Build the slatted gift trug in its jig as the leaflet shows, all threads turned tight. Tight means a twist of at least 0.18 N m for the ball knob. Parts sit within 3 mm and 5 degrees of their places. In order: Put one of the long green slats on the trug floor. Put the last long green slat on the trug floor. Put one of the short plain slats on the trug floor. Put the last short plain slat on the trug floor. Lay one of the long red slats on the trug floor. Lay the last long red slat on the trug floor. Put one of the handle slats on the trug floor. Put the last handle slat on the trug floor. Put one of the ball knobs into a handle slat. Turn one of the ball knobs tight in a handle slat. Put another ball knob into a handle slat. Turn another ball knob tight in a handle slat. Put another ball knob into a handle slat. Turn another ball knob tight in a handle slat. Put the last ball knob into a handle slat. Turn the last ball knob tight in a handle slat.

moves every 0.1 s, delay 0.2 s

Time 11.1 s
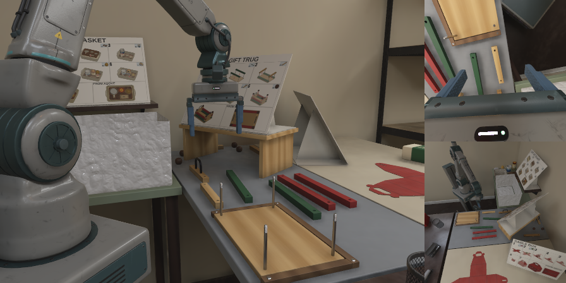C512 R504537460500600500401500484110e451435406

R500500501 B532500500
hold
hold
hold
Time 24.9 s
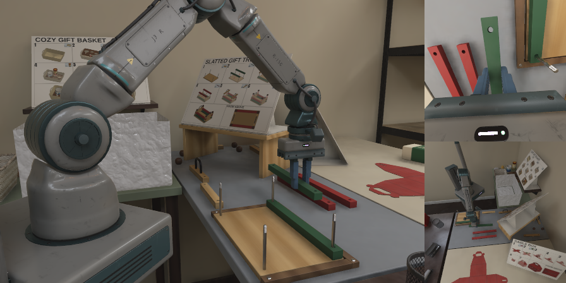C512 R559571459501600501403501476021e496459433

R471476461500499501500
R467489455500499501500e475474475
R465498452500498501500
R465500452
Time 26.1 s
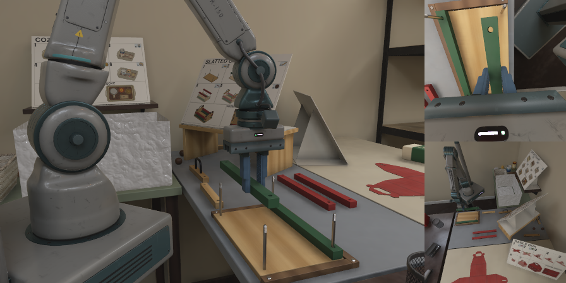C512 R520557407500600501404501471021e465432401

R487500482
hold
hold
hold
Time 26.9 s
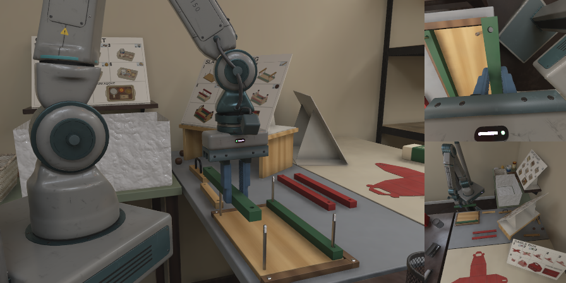C512 R512557397501600500404501471021e458429394

R513505508500501500500
R509505505
R505505503
R502505501
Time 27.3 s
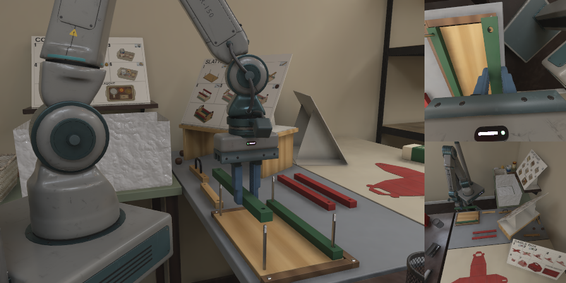C512 R518559400500600500404500471021e464431397

R500506500
R499507500
R500507500
R500505500
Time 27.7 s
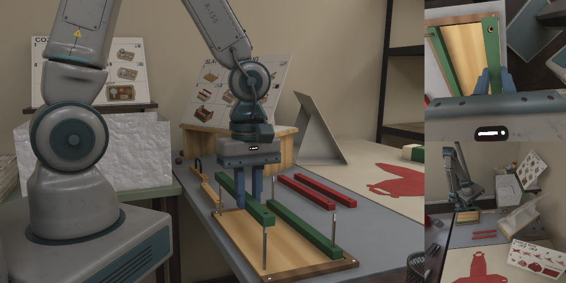C512 R518562400501600500404501471021e467432399

hold
hold
hold
R499500500499500498500
R499502501498500496500
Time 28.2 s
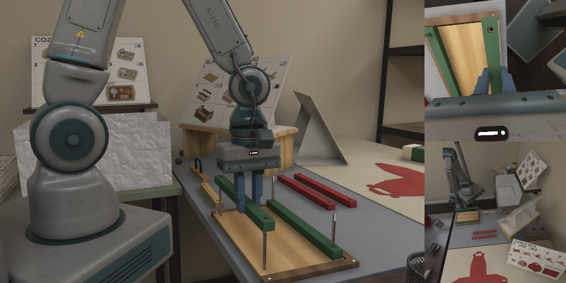C512 R518564400500600500404501471021e469432400

R498506501499500496500
R499510500
R501509499499500502500
R501505499498500504500
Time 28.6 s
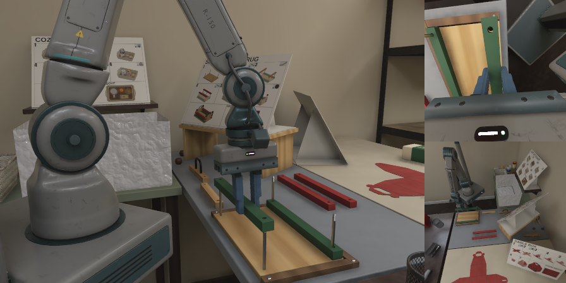C512 R518565400505600499404504471021e468432400

R501501500499500503500
hold
hold
hold
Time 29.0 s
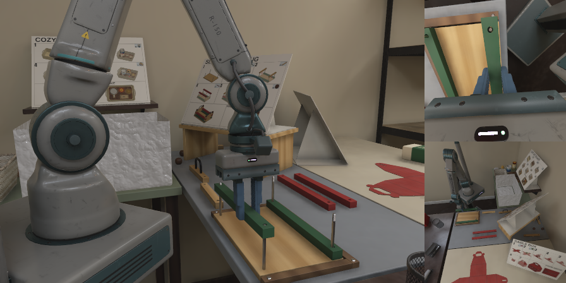C512 R518567400501600497404500471021e472434402

R500509500502500501500
R500519500503500501500
R500524500
R500523500
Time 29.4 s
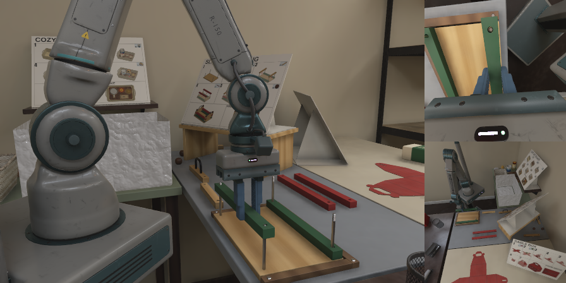C512 R518568400501600498404500471021e473434402

R500522500
R500522500
R500518500
R500511500
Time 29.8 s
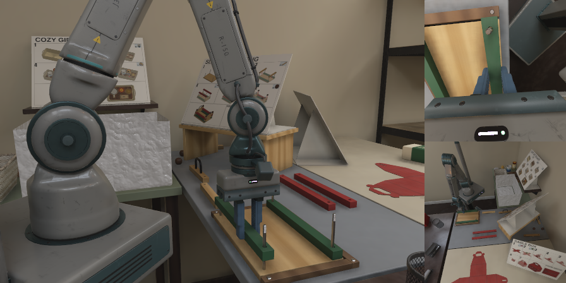C512 R518578400500600500404500471021e484439403

R500505500
hold
hold
R500501500500500500519
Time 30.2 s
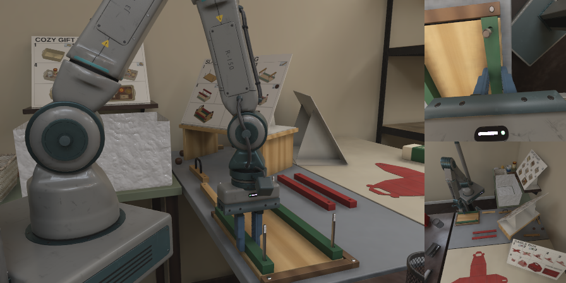C512 R518583400500600500404500471021e489442403

hold
hold
hold
R500490502
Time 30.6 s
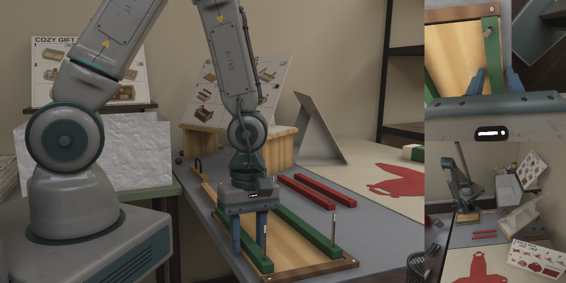C512 R518584400500600500404500471040e490442403

R500474504e471486505
R501466515500500500506e462483509
R503469533e467488514
R506479548e478495519
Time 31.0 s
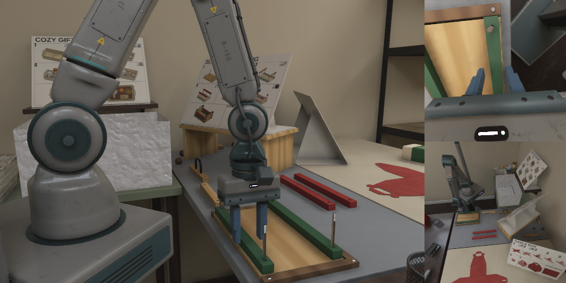C512 R518577401501600500404501471040e484439403

R507487555e487500522
R504492556e492503524
R501494557
R496494557
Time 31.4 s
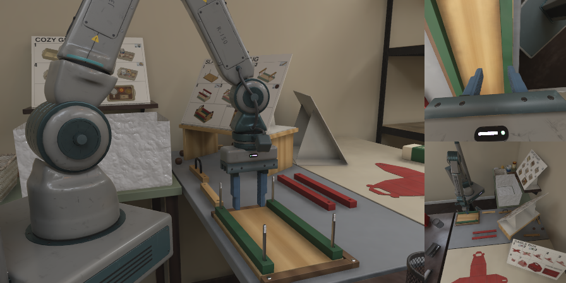C512 R521569421500600500404500471046e474436411

R491494556
R485494554501501500500
R480494553
R475494551
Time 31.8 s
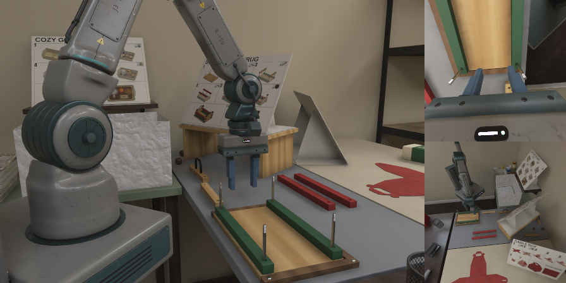C512 R519566444500600499404500472046e471438420

R471495549
R470501546
R470511543
R476520535
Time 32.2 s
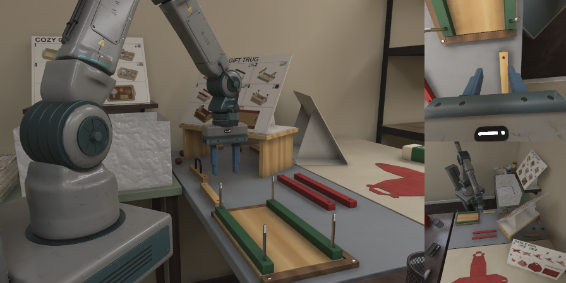C512 R508564465500600500404500472046e465439428

R485527522
R494524510
R498513502
R500503500
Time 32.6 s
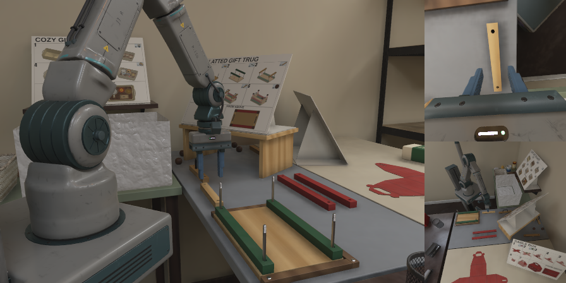C512 R500573478500600500404500472046e463444438

hold
hold
R501513499
R500525499e506513516
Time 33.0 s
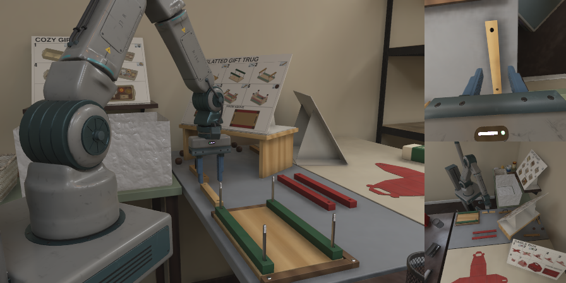C512 R499575478500600500404500472046e464446440

R500528499e507515518
R500522500e507512513
R500512499e505507506
Re502503502
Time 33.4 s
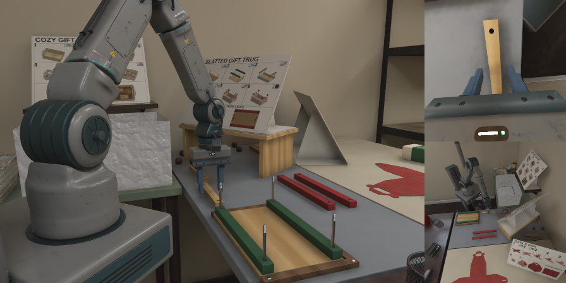C512 R500584478500600500404500472046e466450445

R500500500
R500500500500500499460
R500500500500500499460
R500500500500500500463
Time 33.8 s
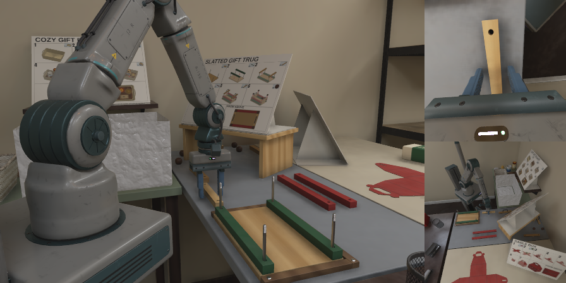C512 R500586478500600500404500472046e467452446

hold
hold
hold
R500484499500504500500
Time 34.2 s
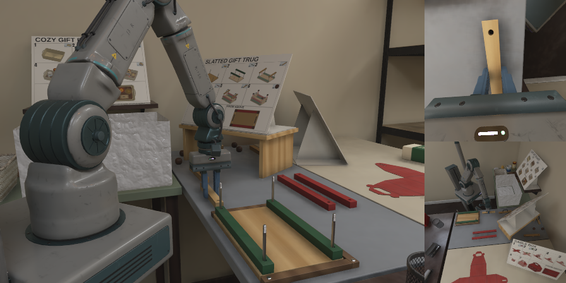C512 R500586478500600500404500472021e467452446

R502470498500509500500
R505466493500518500500
R509473488500525500500
R512479485500529500500
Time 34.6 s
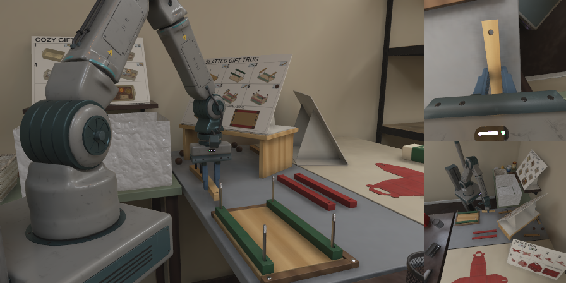C512 R500578477500600500402500481021e464448443

R513482484500530500500
R512485484500531500500
R513487484500531500500
R513489483500530500500
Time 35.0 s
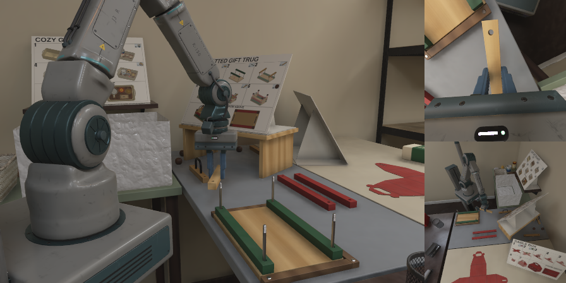C512 R505569471500600500403500522021e460444438

R513489483500530500500
R513489483500530500500
R514489483500530500500
R515489482500530500500
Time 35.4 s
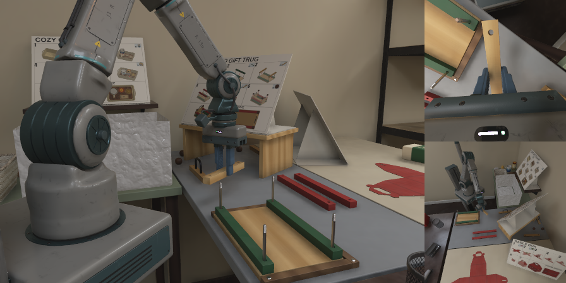C512 R510565464500600500422500562021e459441435

R515488480500529500500
R515487479500527499500
R514488480500524500500
R510492487500515500500
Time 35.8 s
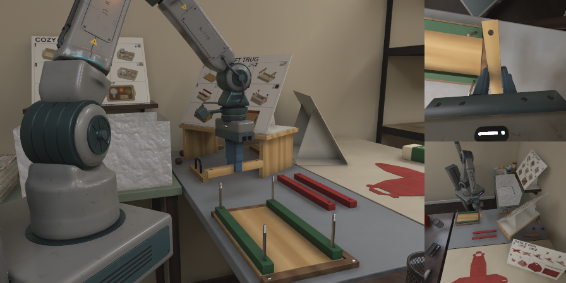C512 R516560456500600501454499589021e458440432

hold
hold
hold
R503502494
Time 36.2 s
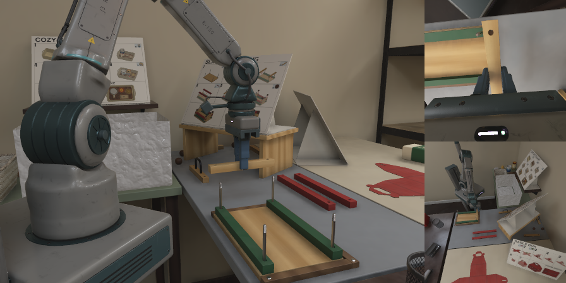C512 R519557452500600501471500596021e458439430

R506503488
R507504486
R506504488e504502502
R504505491
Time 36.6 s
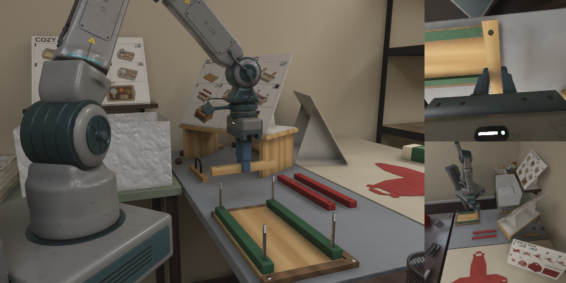C512 R521558449500600501471500596021e459439430

R502505495499500500500
R501505498
R500505500
R500507500
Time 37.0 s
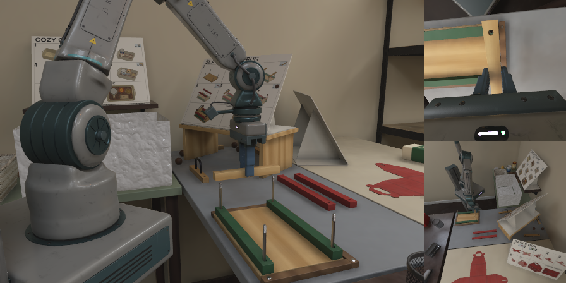C512 R522560445500600500471500596021e461440431

R500507500
R500505500
hold
hold
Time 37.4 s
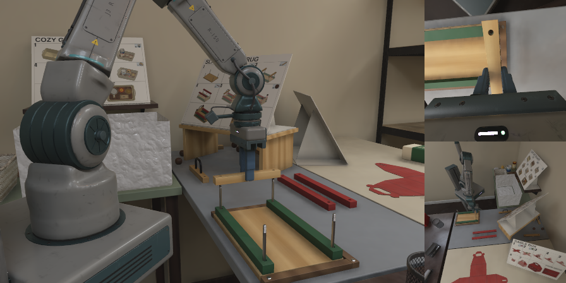C512 R522563446500600500471500596021e462441432

hold
R500502501498500501500
R500504501495500501500
R501507501496500501500
R500509501
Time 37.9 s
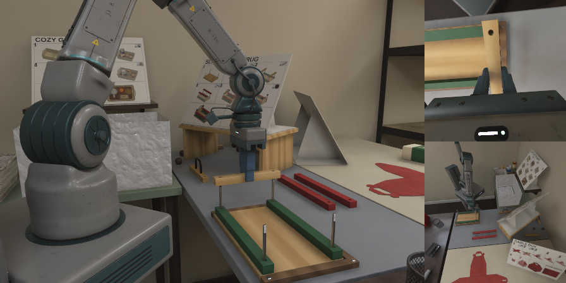C512 R522563446500600499471501596021e463442433

R500507500502500501500
R500503499504500501500
R500501499
hold
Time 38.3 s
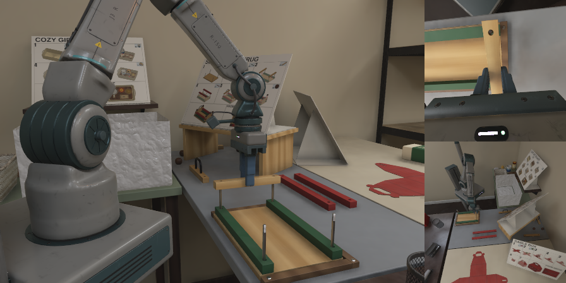C512 R522566446498600496471503596021e464444437

hold
hold
R500510499501500499500
R500519499501500498500
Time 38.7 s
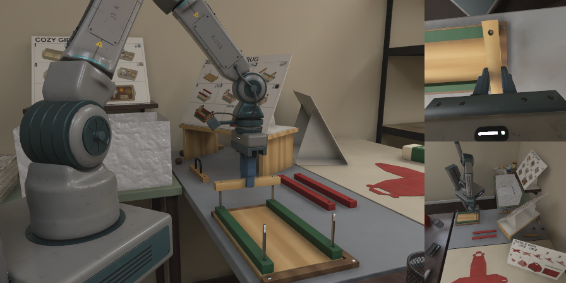C512 R522567446498600499471500596021e465443435

R500525500501500498500
R500523500
R499518500
R499511500
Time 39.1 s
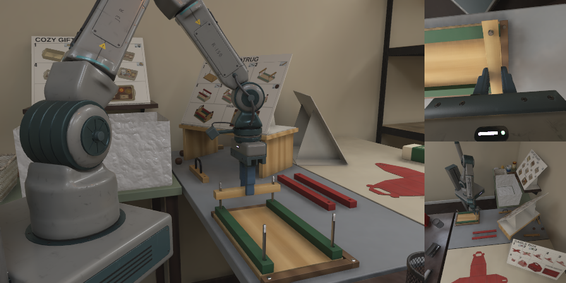C512 R522573446500600500471500596021e468446437

R500505500
hold
hold
R500500500500500500519
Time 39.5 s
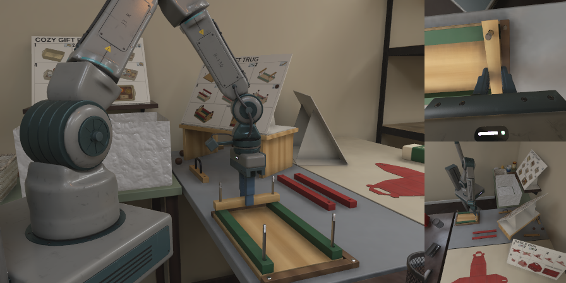C512 R522578446500600500471500596021e472448439

hold
hold
hold
R501498500
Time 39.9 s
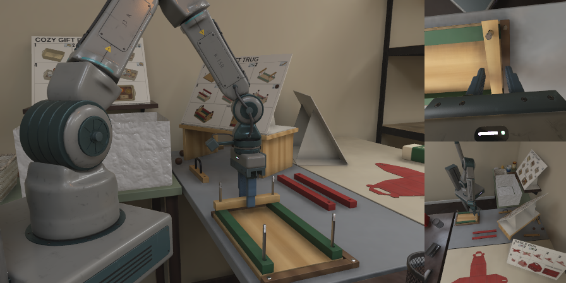C512 R522578446500600500471500596040e472448439

R503485502498505503500
R506470505495512506500
R508457510493519509500
R510450513492523512500
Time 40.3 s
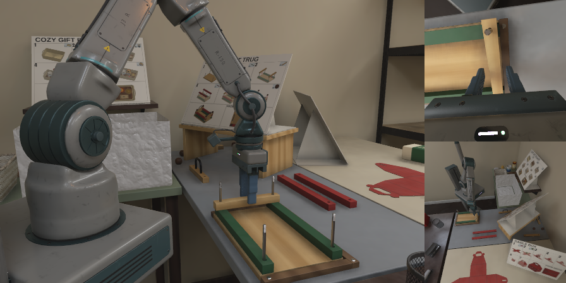C512 R523574446497600499476501597040e471448439

R512450516492526515500e503510512
R513453517492527517500
R513457519493528517500
R513460518495528518500
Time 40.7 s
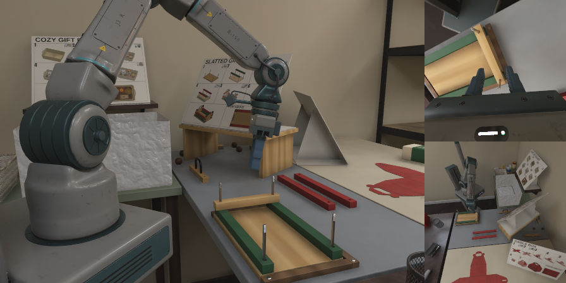C512 R527555451477597492507510599040e468449442

R514463518498528518500
R514464518499528518500
R515465518501528518500
R515465518503529517500
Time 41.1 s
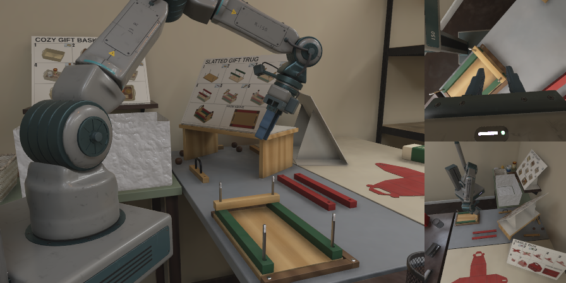C512 R533538459453588500541522589040e478456445

R517466518506530516500e529499474
R518465518508530514500e526491463
R521463516510530513500e521487458
R522462516511530512500e515488464
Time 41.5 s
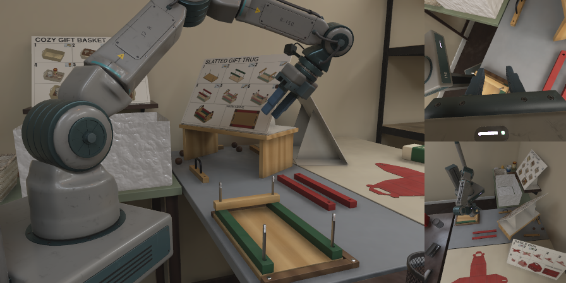C512 R540524466439574526567531568040e490459440

R526459515512529512500
R529456514513528513500
R534452511513525513500e511496475
R537450508513522512500e513499475
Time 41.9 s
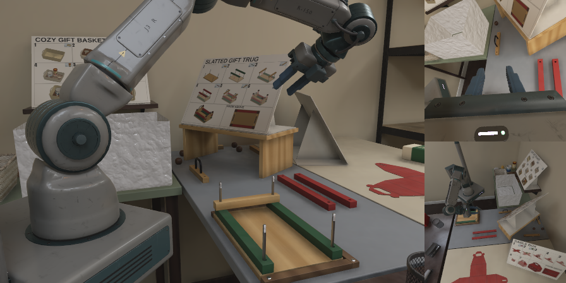C512 R549507472445558560583536541040e496455426

R539450504512518510500
R539453502510514509500
R538458501507509506500
R537463500505506504500
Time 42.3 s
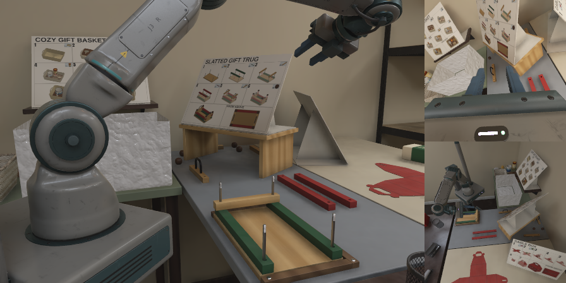C512 R564487475458538582586545524040e501455417

R531469500504504503500
R523477499
R513487499502501501500
hold
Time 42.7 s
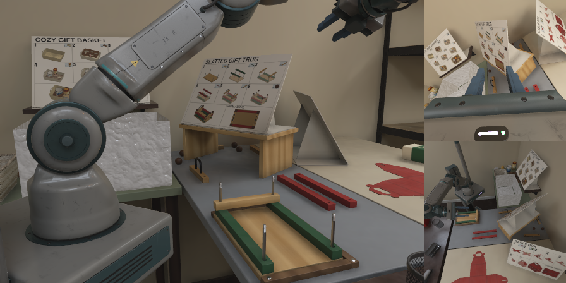C512 R578473474462531587585548520040e512464412

hold
hold
B501500501
B507500508
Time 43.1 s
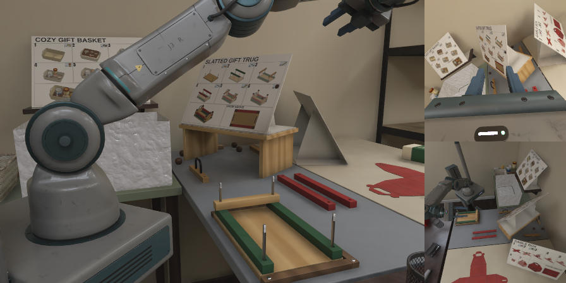C512 R580471474462530588585549520040e516469410

B518500521
R500500503 B532501537
R500501505 B544502552
R499501505 B554503563
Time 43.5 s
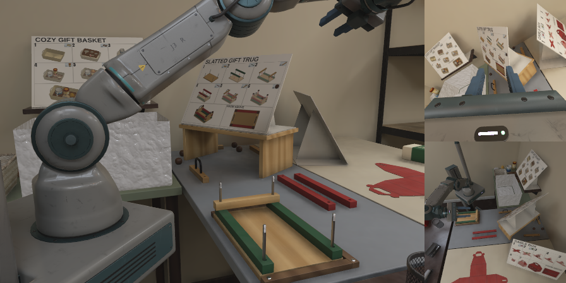C512 R578470482459530586584548523040e517469415

B561504570
R499500501500499500500 B566504574
B567505574
B564504572
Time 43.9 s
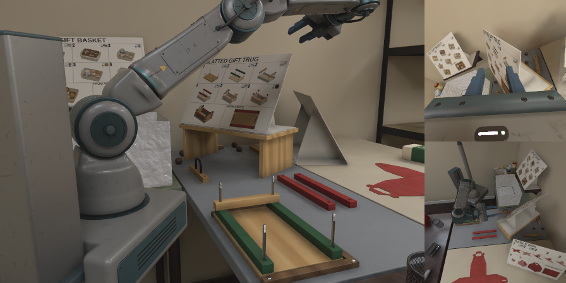C512 R565471528444530577579548538040e518468447

B558504566
B550503556
B540502544
B528501529
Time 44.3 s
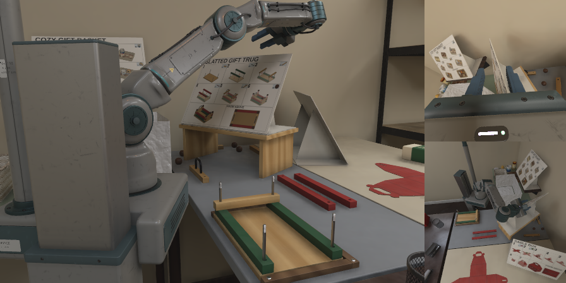C512 R542471576429530564569549554040e512469488

R501499497500501500500 B514501514
R503499496
hold
hold
